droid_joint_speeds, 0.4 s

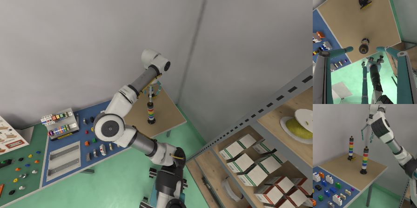R joints 140 -6 66 106 45 100 -98, 305 -549 381, 5 -1 -100, -97 26 -5, 85, tips 0 -50 200, 42 24 200, -42 24 200. Torso joints 234. Base. Head -74 53. Camera 129 -78 949, 17 -58 -80, -96 -28 0

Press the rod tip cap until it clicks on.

[0.19, 0.28, -0.10, -0.25, -0.10, 0.00, -0.13, 0.48, 0.000, 0.000, 0.000, 0.000, 0.000, 0.000, 0.000, 0.000, 0.000, 0.000, 0.000, 0.000, 0.000, 0.00, 0.00]
